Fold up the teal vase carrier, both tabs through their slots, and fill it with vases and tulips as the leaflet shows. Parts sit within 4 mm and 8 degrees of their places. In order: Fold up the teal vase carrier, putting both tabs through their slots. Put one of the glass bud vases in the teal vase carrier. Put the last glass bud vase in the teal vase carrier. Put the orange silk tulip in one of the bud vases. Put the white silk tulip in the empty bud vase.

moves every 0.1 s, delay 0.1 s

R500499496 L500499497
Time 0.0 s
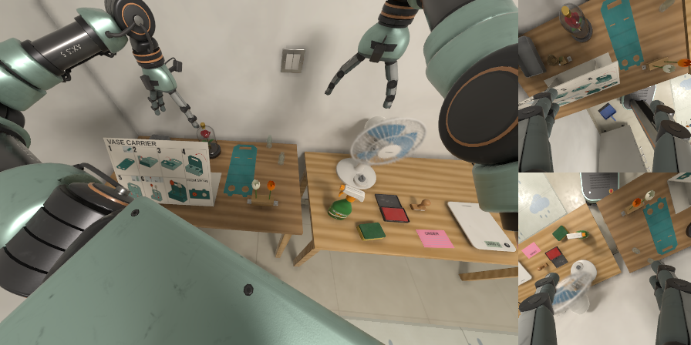C554 R563560359500600500413500548126t500425646i512574647m488574647e557519281 L434580364500600500587500451126t500575645i512426647m488426647e381539307 E529554

hold
hold
R501500497
L499499498
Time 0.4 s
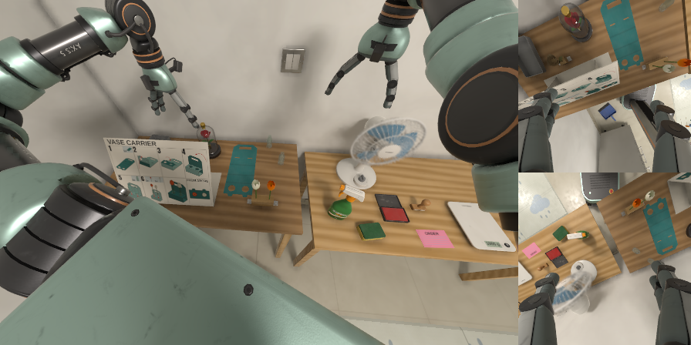C554 R563560359500600500413500549126t500425646i512574647m488574647e557519281 L434580364500600500587500451126t500575645i512426647m488426647e381538307 E529554

hold
hold
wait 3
L501499497
L504501497500501498500
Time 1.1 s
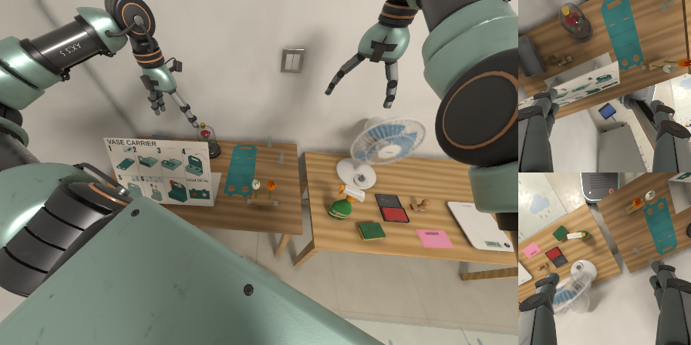C554 R563560359500600500413500549126t500425646i512574647m488574647e557520281 L434580364500600500587500451126t500575645i512426647m488426647e381537307 E529554

L509504496499501496500
L516507495499502493500
L522509493498503490500
L529510491497503487500e501513502
